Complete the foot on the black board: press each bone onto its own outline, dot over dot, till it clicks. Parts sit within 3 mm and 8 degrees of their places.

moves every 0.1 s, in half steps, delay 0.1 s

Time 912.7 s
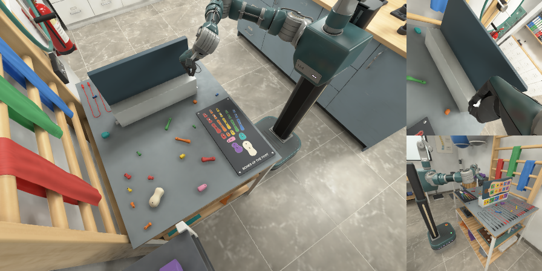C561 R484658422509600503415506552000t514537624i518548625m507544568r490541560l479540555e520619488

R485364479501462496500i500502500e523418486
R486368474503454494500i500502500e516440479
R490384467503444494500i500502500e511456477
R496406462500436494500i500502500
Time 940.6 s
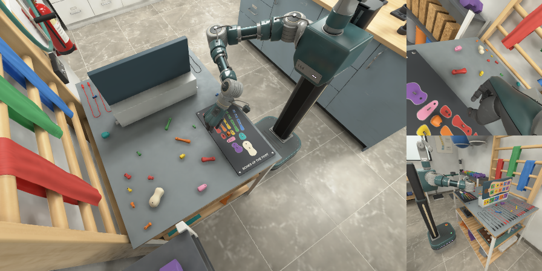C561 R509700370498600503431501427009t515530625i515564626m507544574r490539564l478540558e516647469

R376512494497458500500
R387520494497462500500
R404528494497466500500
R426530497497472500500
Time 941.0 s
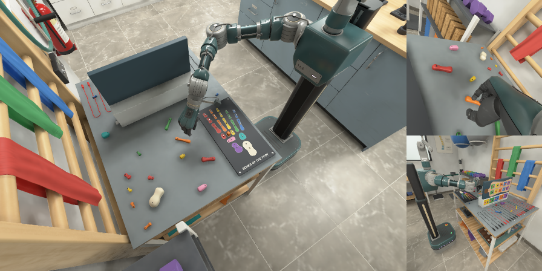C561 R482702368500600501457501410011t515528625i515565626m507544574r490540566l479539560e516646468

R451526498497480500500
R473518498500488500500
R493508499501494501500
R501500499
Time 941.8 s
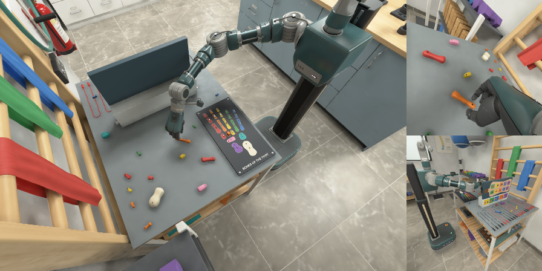C561 R469708367500600500472500404011t515528625i515565626m507544574r490540566l479539560e517651460

R510526482
R506522494
R503518500
R501514501
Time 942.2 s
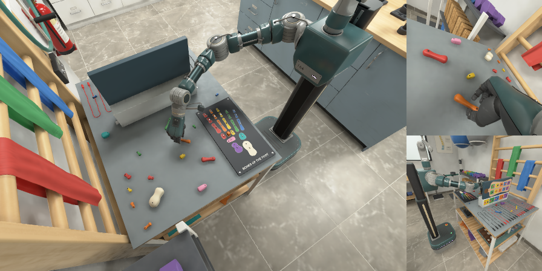C561 R470714364500600500473500404011t515528625i515565626m507544574r490540566l479539560e518654457

R503508500
hold
hold
R503502500t500506500i501494500
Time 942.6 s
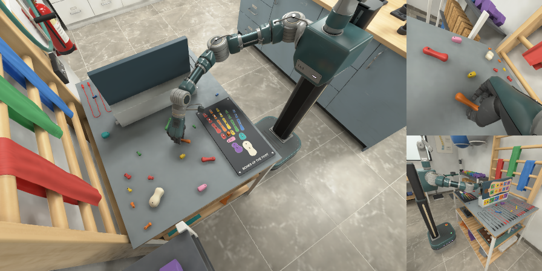C561 R470715364500600500473500404011t515528625i515565626m507544574r490540566l479539560e518654457

hold
Rt500506500i501493500
R504502501t500505500i501493500
Rt500505500i501492500
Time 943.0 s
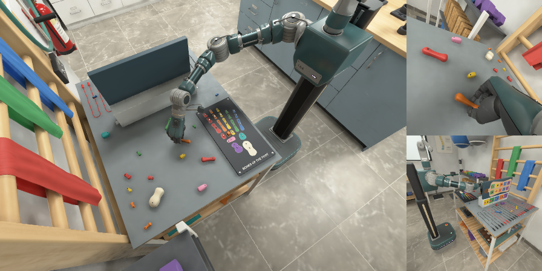C561 R470715364500600499473500404002t515535625i516560626m507544574r490540566l479539560e518654456

Rt500505500i501491499
Rt500503499i501493498
Rt501508497i502490496m500500497r500501498l500500498
R503498503t501510496i502489495r500500497
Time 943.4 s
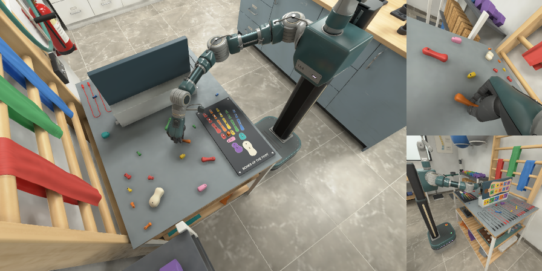C561 R470714364500600500473500404000t515535625i516557627m507544574r490540566l479539560e518654456

R503482503t501512496i502488496m500500497l501500497
R506462503500504500500t501511497m500500497r500500497e494478508
R523442509500516500500m500500497r500500497l501500497e490462530
R544436516500528500500
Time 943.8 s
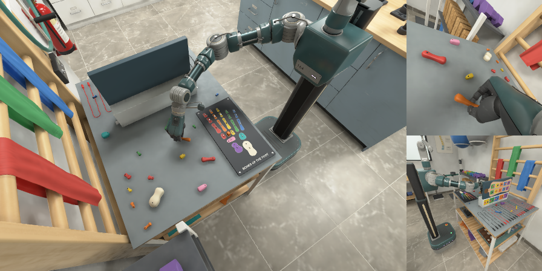C561 R472708365500600500468500405000t515536625i516557626m507544569r491540562l480539556e517650460

R573446529500536500500m500500497r499500497l500500498
R597466539500542500500m500500497l500500498
R610484543500546497500m500500497r500500497l500500498
R614498545500546497500
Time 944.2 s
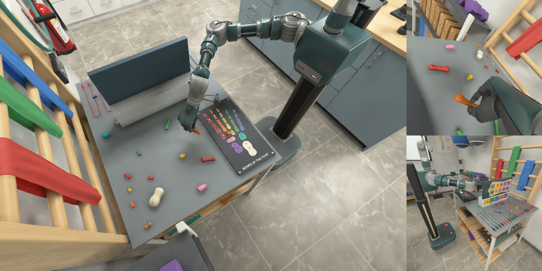C561 R490700373500600499442499419000t515536625i516557626m507544566r490540559l479539553e517644475

R611508545500546497500m500500497r500501498l500501498
R607514543500544497500e506514520
R593518537500538497500e504516504
R578522530501532499500t502511497m500501499r500501499l500501499e501516496
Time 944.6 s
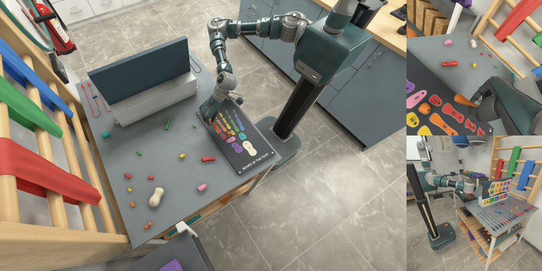C561 R512702382500600498419499441000t515536625i516557626m507544563r490541557l479540552e518647481

R558522522501524499500
R541518513501516499500
R521510507501510499500r499502499l500501500
R510504501
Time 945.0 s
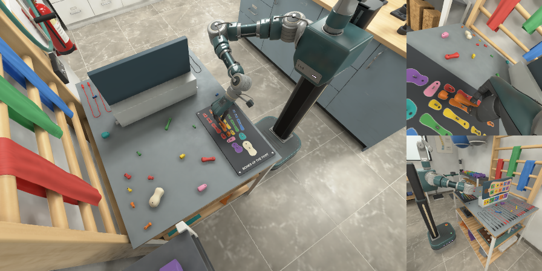C561 R520705386500600498412499452000t515536625i516557626m507545563r490541556l478541551e518649479

hold
R503500500
hold
hold
R503506497
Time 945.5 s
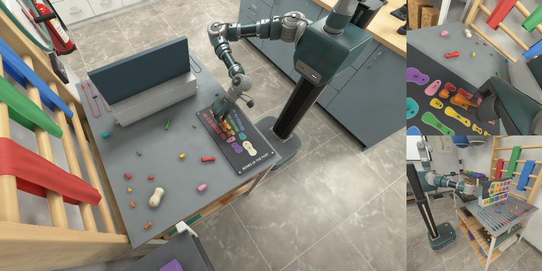C561 R521706386501600498412500453000t515536625i516557626m507545563r490543556l478542551e518650479

R503514497497500500500
R504518499
R503518500499500501500
R501516501
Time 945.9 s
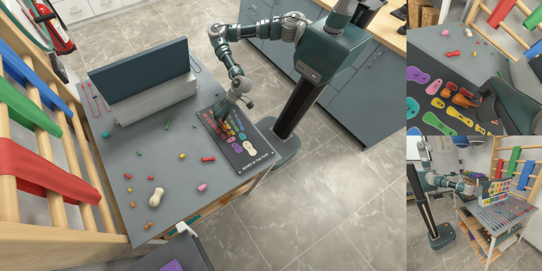C561 R521709386501600497412499453000t515536625i516557626m507545563r490543556l478542551e519651479

R500512503
R501508501
R501506499
hold
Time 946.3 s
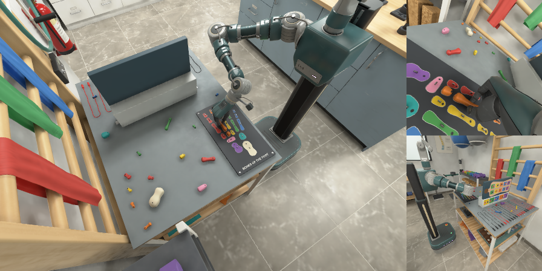C561 R521711386500600497412499453000t516536625i516557626m507545563r490543556l478542551e519653479

hold
Rt501509498i501492498
Rt500503499i500497499
Rt500499500i500501500
Rt500499500i500501500
R503502500t500498500i500502500
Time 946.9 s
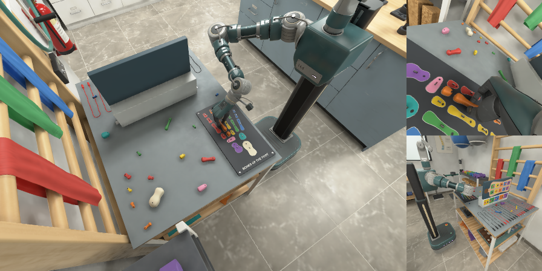C561 R521711386500600497412499453002t515534625i516557626m507545563r490543556l478542551e519653479

Rt500498500i500503500
Rt500496499i499506499m500500502r500499501l500499501
Ri499505499r500499502l500500503
Rm500499507r500498506l500499504
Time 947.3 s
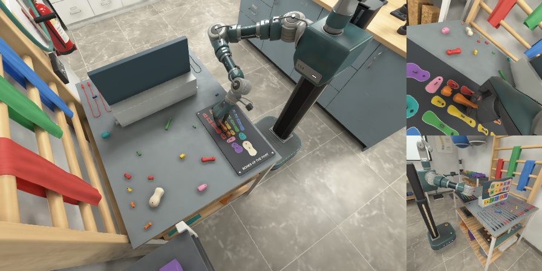C561 R521712386500600497412499453005t516532624i516561626m507545564r490542556l478542551e519653479

Rt499498500m500499504r500499504l501498506
Rt500502499i500498499m499499508r500499507l501498506
Rt500508498i501492498m499500504r500500504l501499503
Rt501513496i502487496m500500499r500500499l501500498
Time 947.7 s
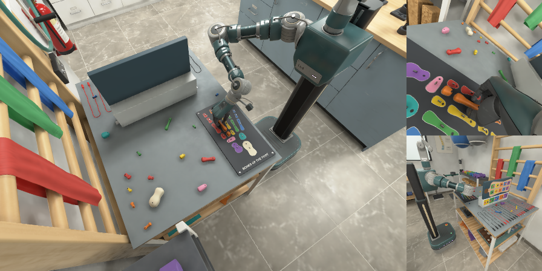C561 R521712386501600497412499453007t515531624i515563625m507544570r490541562l478540557e519653479

Rt501512497i502488497l501500497
hold
Rm500500497r500500497l501501498
Rt501511497i501490496m500500497l500501498
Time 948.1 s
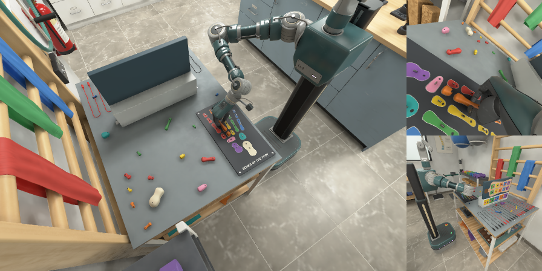C561 R521712386500600497412499453000t515536623i516557624m507544569r490540561l479540556e519653479

R503492500t501509497i501491497m500500497r500501497l500500498
R503484500t501510497m500500497r500501497l500500498
R501478499t501511497i502490497l500501498
R503478497i502489496m500501498r500501498l500501498
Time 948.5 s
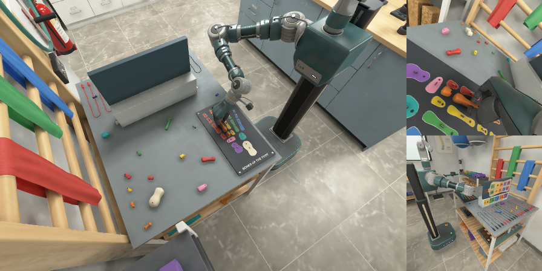C561 R521710386500600497412499453000t515536623i516557625m507544565r490541558l478540553e519652479

R507486493503500500500t501512497m500501498
R513496487506500500500r500501499l500501499
R509502489t501512496i502488496r500501499
R504506496
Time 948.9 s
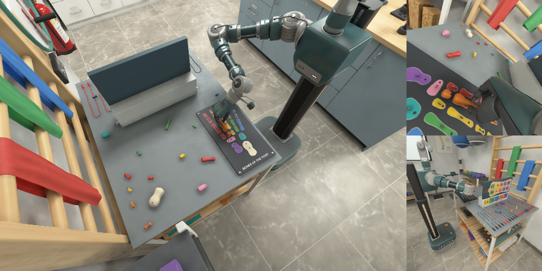C561 R522707385500600499412500453000t515536624i516557625m507545563r490542556l478541551e518652477

R503508500
R503510500
R503518500
R503526500
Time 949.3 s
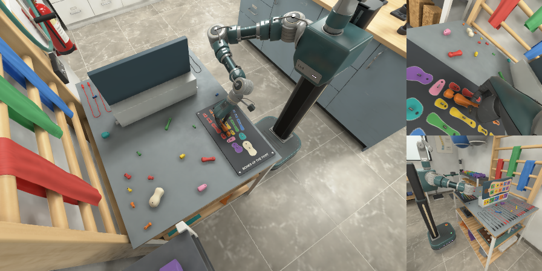C561 R522709384501600500412500453000t515537624i517558625m507545563r490543556l478542551e518653476

R503526500e501506499
R501532501
R501526501503500500500
hold
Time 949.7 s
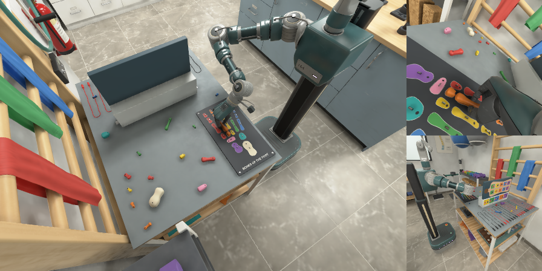C561 R522712384500600499412499453000t514536623i517556625m507545563r490543556l478542551e518653475

hold
R501512501501500499500t501506498i500494498
R503502500500500500500t500501500i500500501
R503500500t500499500i500501500
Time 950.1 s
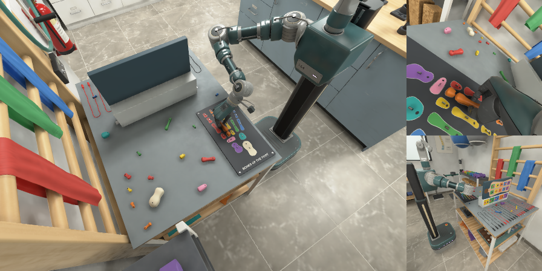C561 R522712384500600499412499453000t514536623i517557625m507545563r490543556l478542551e518653475

Rt500499500i500502500
R504494501t500498500i500503500
R504490501i500503500
R503490500t501497500i500503500
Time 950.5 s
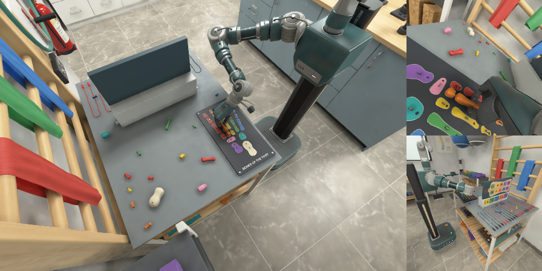C561 R522711384500600499412499453003t514534624i516559625m507545562r490543556l478542551e518653475

Rt501497500i499504500m500499505r500500503l501498502
Rt501497500r500499503l500499503
Ri499503500m500499505r500498507l500499504
R503500500500498500500r500499504l500499503
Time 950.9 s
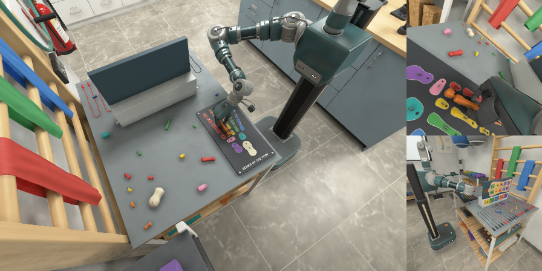C561 R522710384500600499412499453008t515530624i516563625m507544566r490542558l478541553e518653476

R503500497506492503500m500498504l501498504
R504500496513486507500t500501501i500498501m499500506r500499504l501499505
R506500494516484507500t500503501i500496501
R506500494516484507500i500495500l500500502
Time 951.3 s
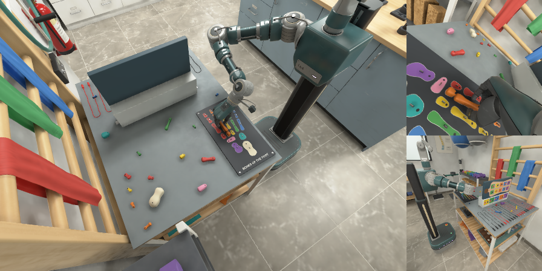C561 R522710384497600503415499448009t515530624i515565625m507542571r490541563l479539558e518652474

R504498496510490504500t500505500i500493499m500501501
Rt500505500i501493500
Rt500505500
R503500500t500502499i500498499
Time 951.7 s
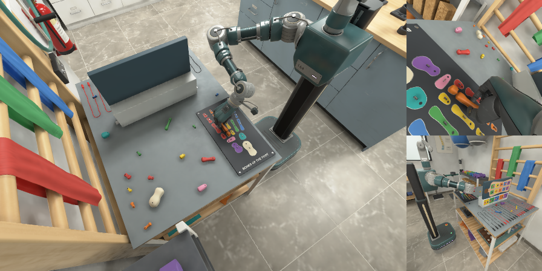C561 R522710383494599510419501442002t515534625i516558626m506544574r490540566l478539560e517651471

Rt501506498i501494497m500500499r500501499l501500499
Rt501509497i501491496m500500497r500500497l501500497
hold
Rm500500497r500500497l501500497
